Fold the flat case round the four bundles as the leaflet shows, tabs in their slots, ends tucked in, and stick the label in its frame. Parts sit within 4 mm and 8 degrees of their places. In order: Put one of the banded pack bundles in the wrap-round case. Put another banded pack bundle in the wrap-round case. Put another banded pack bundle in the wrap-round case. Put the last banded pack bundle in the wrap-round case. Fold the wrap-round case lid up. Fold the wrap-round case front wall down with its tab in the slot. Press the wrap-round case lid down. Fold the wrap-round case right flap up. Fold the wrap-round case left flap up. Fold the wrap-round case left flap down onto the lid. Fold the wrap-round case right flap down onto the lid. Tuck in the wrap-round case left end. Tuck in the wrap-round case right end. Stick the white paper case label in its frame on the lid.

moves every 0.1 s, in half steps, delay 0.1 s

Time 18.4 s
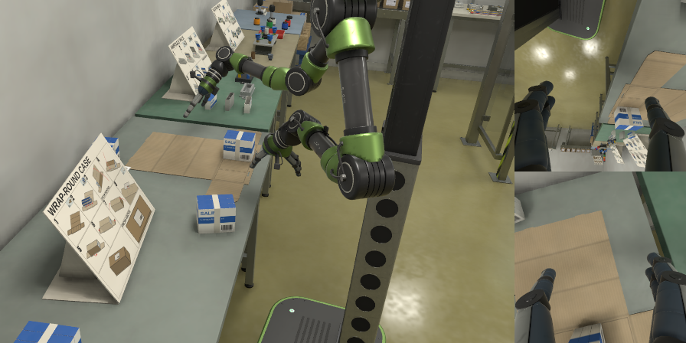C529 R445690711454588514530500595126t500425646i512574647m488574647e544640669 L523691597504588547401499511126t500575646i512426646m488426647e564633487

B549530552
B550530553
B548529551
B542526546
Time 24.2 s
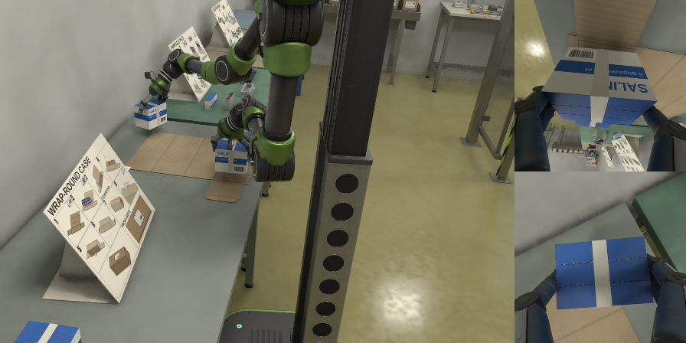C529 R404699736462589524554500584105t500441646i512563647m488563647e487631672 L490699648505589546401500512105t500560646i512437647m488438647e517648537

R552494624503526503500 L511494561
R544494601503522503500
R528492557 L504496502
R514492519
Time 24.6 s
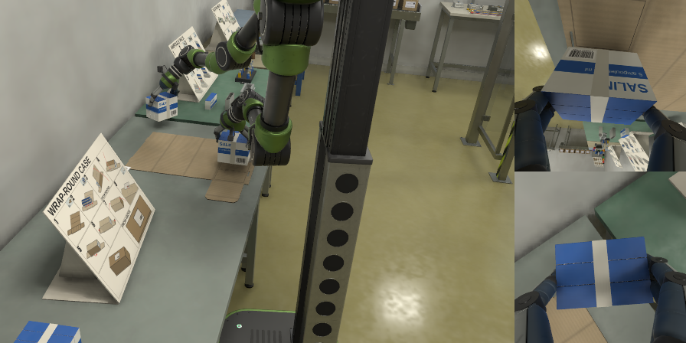C529 R411700755464588530564501577105t500441646i512563647m488563647e487624682 L491699659507588546401500516105t500560646i512437647m488438647e517646544

hold
hold
R503496499501500498500
R503496499
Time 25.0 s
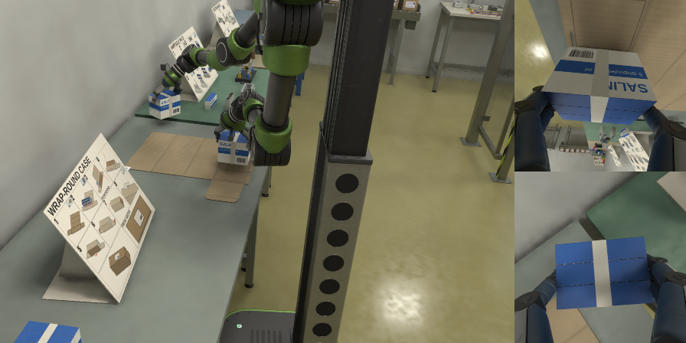C529 R412699758464588531566500575105t500441646i512563647m488563647e487622684 L491698658507588546401500516105t500560646i512437647m488438647e517646544

hold
L502500501
L505520515
L506540531500502500500
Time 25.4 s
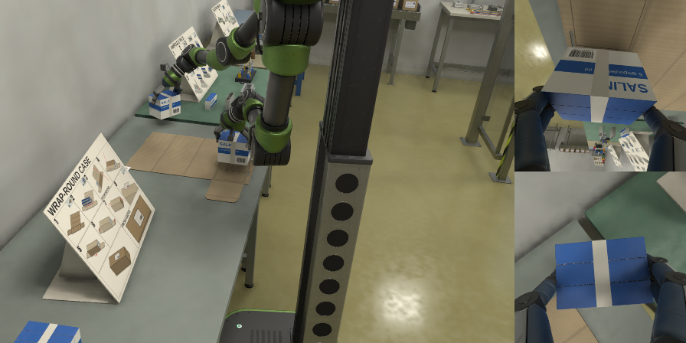C529 R412699758465588531566500575105t500441646i512563647m488563647e487622684 L491699659507588546401500516105t500560646i512437647m488438647e517646544

L508546532
L507536520
L503526508
L503520499
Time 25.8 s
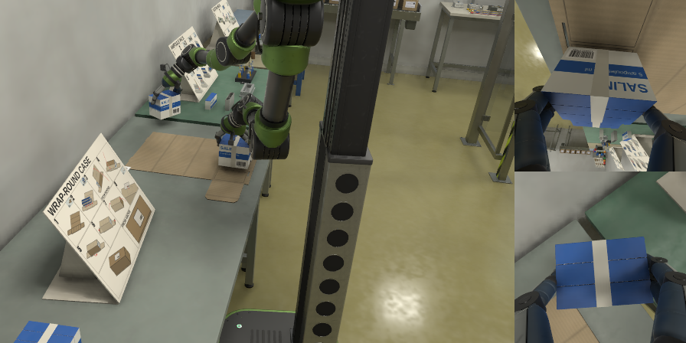C529 R412699758465588531566500575105t500441646i512563647m488563647e487622684 L492706664508588546401500517105t500560646i512437647m488438647e516644550

L502512496
hold
hold
hold
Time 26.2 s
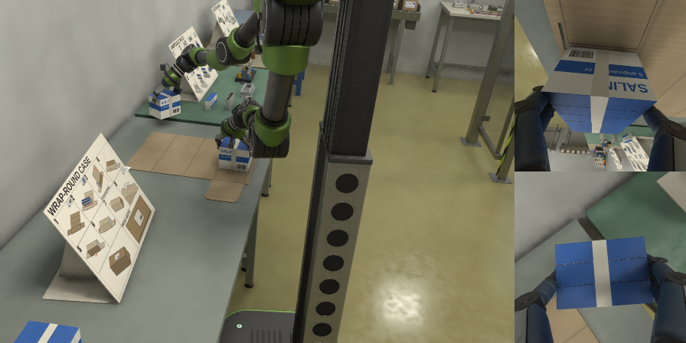C529 R412699758465588531566500575105t500441646i512563647m488563647e487622684 L492708664508588546401500517105t500560646i512437647m488438647e516644550

hold
L503502497t500483502i500517502m500516502
Lt500501500i500500501m500500501
Lt500501500i500499500m500499500
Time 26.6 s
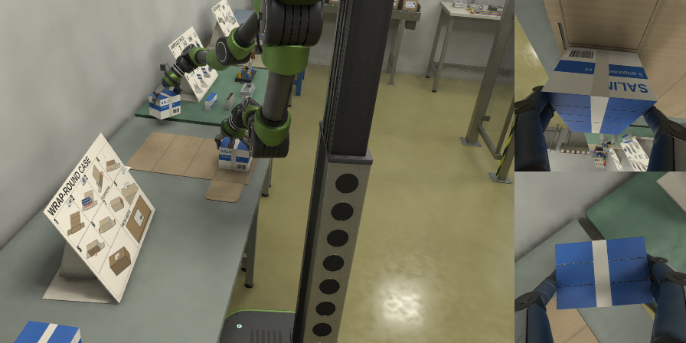C529 R412699758465588531566500575105t500441646i512563647m488563647e487622684 L492708664508588546401501517107t500561646i512437647m488437647e516644550

Lt500502500i500498500m500497500
Lt500502500i500497500m500497500
Lt500509500i500492500m500492500
Lt500510501i500491500m500493500
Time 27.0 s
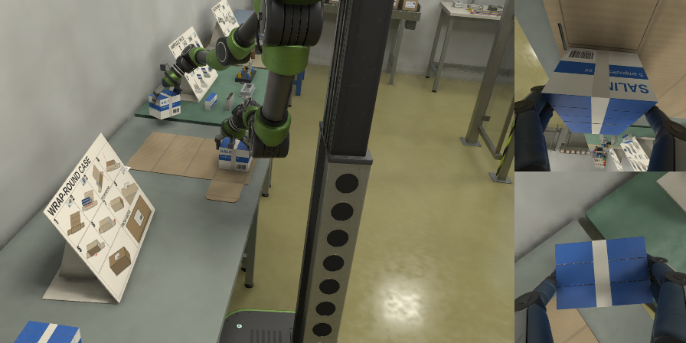C529 R412699758465588531566500575105t500441646i512563647m488563647e487622684 L492709664508588546401500517119t500567645i512431647m488432647e516644550

Lt500511500i500495500m500495500
Lt500504500
hold
L501474498
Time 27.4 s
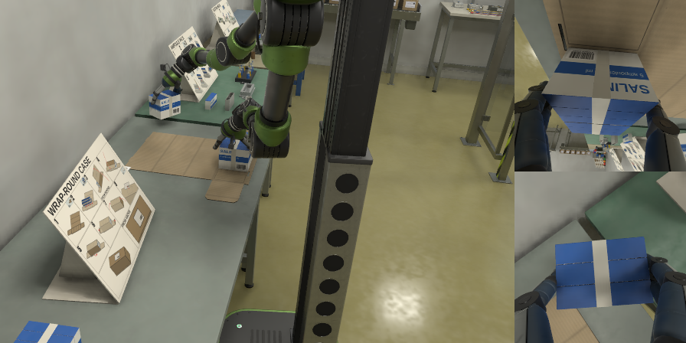C529 R412699758465588531566500575105t500441646i512563647m488563647e487622684 L492709664508588546401500517126t500576646i512426646m488426647e516644550

L502432496
L500402480503494499500
L498398454503482499500
R519494486500506500500 L494422426505470498500
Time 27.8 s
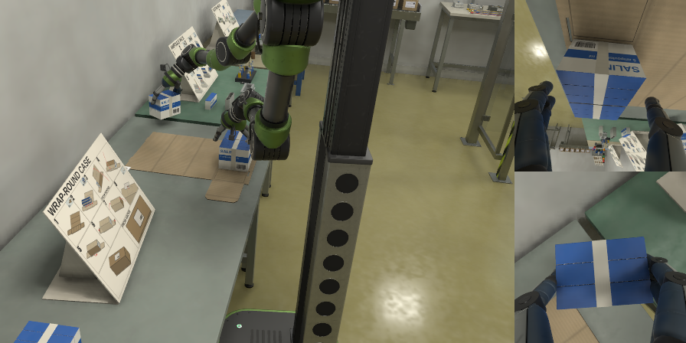C529 R412699758465588531566500575105t500441646i512563647m488563647e487622684 L491696661506588547401500513126t500575646i512426647m488426647e517645546

R547494470498516499500 L495448409508464497500
R577496452496524498500 L494472397510462498500
R597494441494530498500 L493484388510460496500
R608494435494534498500 L493490384512458497500
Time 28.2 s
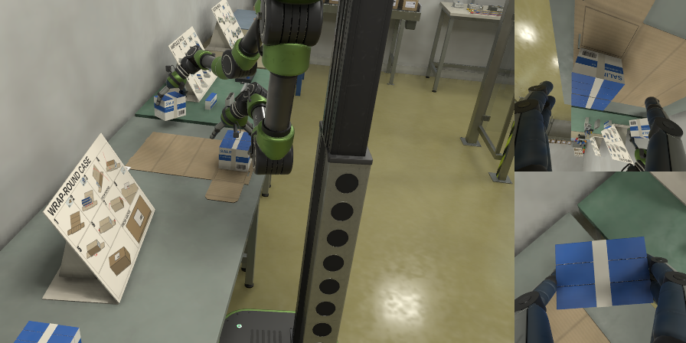C529 R423699752470589533574500567105t500441646i512563647m488563647e496635672 L490689645497585552400502491126t500575646i512426647m488426647e519649532

R611494432494538498500 L490492381513458495500
R613494433497538497500 L491492379515458495500
R611496434499538497500 L489492378516458494500
R612496435499538497500 L489492378518458493500
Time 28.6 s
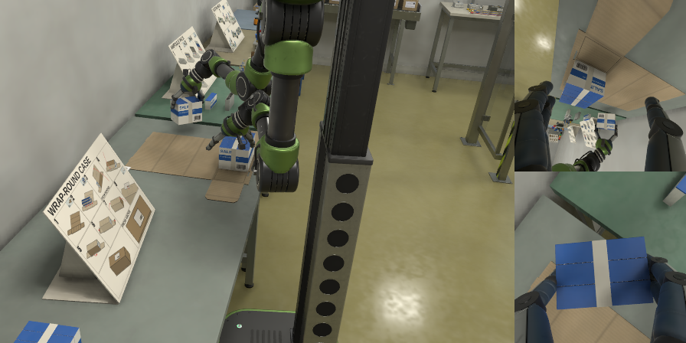C529 R442699741479591537587501549105t500441646i512563647m488563647e509646653 L488687625486581558406507467126t500575646i512426647m488426647e521650513

R611496434499538497500 L489492378518458493500
R613496433501538498500 L491492379521460492500
R611496432501538498500 L491494377521460492500
R612496435503538499500 L491494388523456486500
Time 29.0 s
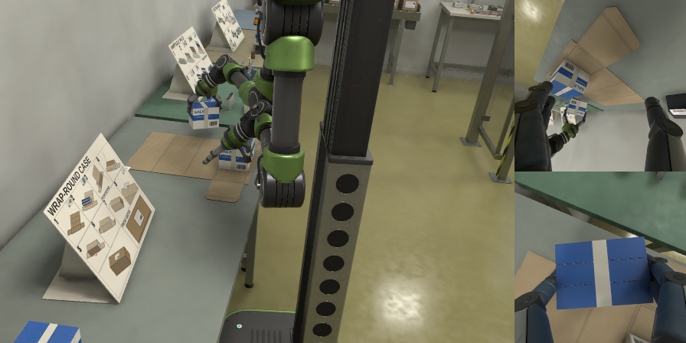C529 R459699732487591540595500531105t500441646i512563647m488563647e517649639 L486686607477575562415516449126t500575646i512426647m488426647e522649498

R611496434503538499500 L494496422529438462500
R612498435504538500500 L497498460534420436500
R612498435504538500500 L500498489539408419500
R612498437506538501500i500465501m500471501 L502498501539404412500
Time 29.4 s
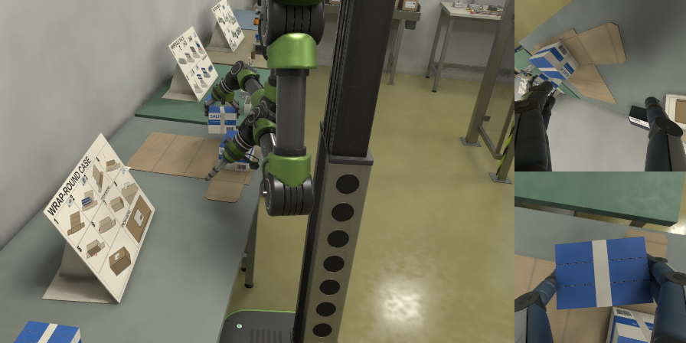C529 R481698719498590543600500506105t500441646i512563647m488563647e526649614 L485685594470570565456550425126t500575646i512426647m488426647e526646487

R610498436507538499500 L502498501538402410500
R602498439507534499500 L501498498538402410500
R571498456504524500500 L501498498540402411500
L501500498540402411500
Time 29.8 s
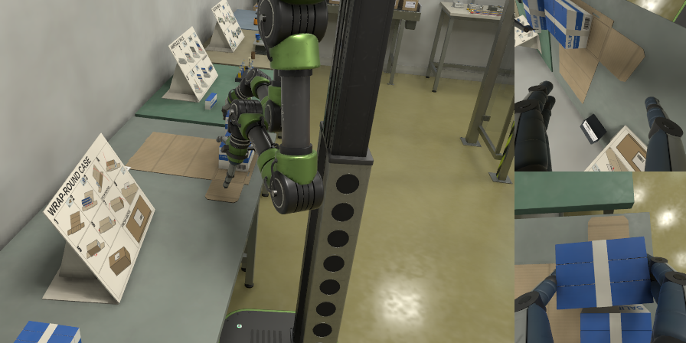C529 R498698709506589546599500486105t500441646i512563647m488563647e528645597 L485685594469571564532571437126t500575646i512426647m488426647e531647492

L500500500541402409500
R503498499 L502500501543402409500
R500498500501500498500 L502498501543402409500
L503498499543402409500
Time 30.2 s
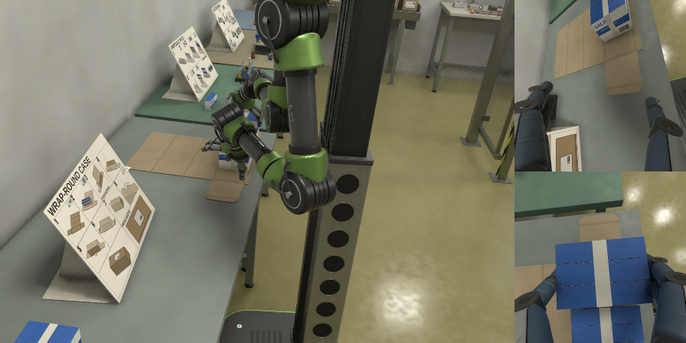C529 R499698709507588546599500484105t500441646i512563647m488563647e528645595 L485685595469571564588546491126t500575646i512426647m488426647e538646493

L503498499543402409500
L503500497543402409500
L501498498542402411500
L496496490538406416500
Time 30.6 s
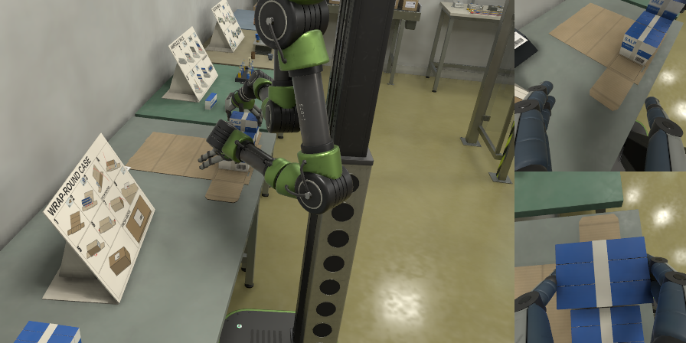C529 R499698709508588547599500484105t500441646i512563647m488563647e528645595 L485685595470571563586491550126t500575646i512426647m488426647e547642489

L479482456524424434500
L460468420508444451500
L448456398495458465500
L443452389489464469500
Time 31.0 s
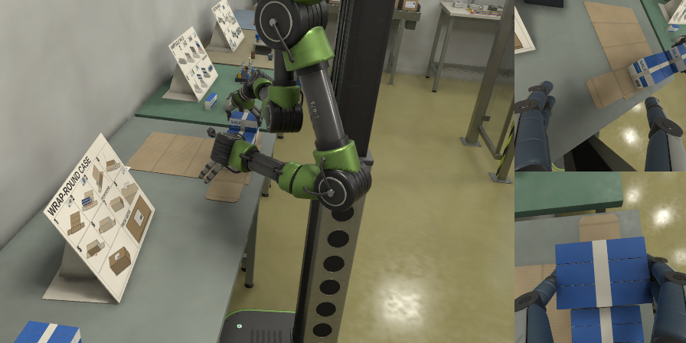C529 R499698709508588547599500484105t500441646i512563647m488563647e528645595 L480682586471575560555462574126t500575646i512426647m488426647e555639489

L442452386486464472500
L441452384485464474500
L439452383484462476500
L439454383484462476500
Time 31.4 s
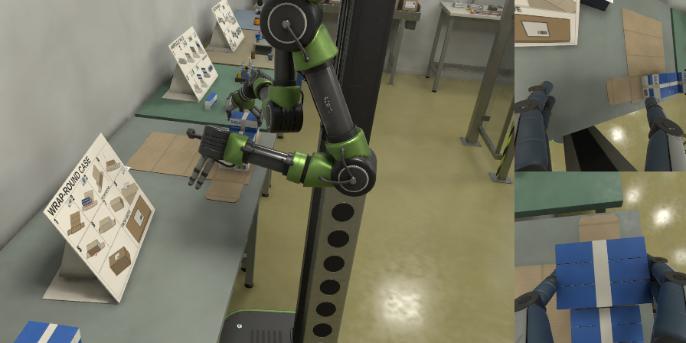C529 R499698709508588546599500484105t500441646i512563647m488563647e528645595 L471674567473583549531460586126t500575646i512426647m488426647e564639505

L440458381482460475500
L439464378482460477500
L438474376483460480500
L438482376482458481500
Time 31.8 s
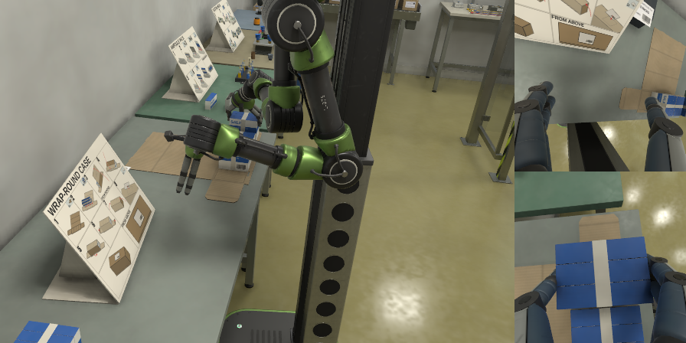C529 R499698709508588546599500484105t500441646i512563647m488563647e528645595 L460667546476590535504465593126t500575646i512426647m488426647e558643520

L436490375482458481500
L436494375481458483500
L436498375480458485500
L436498375479456487500
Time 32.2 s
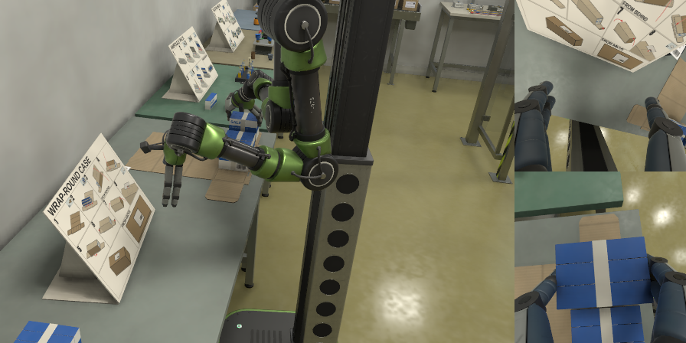C529 R499698709508588546599500484105t500441646i512563647m488563647e528645595 L449665525479595522477474594126t500575646i512426647m488426647e543647524

R503498499 L436500373481456490500
L436498373481456490500
L438500376480456491500
L438500376479456493500
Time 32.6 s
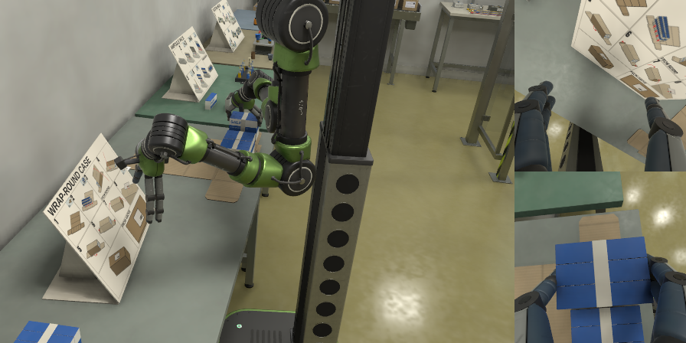C529 R499698709508588546599500484105t500441646i512563647m488563647e528645595 L437665501483598505449486585126t500575646i512426647m488426647e525650519

L438506376478456495500
L437512378477456497500
L439524378477456499500
L440534381478456501500
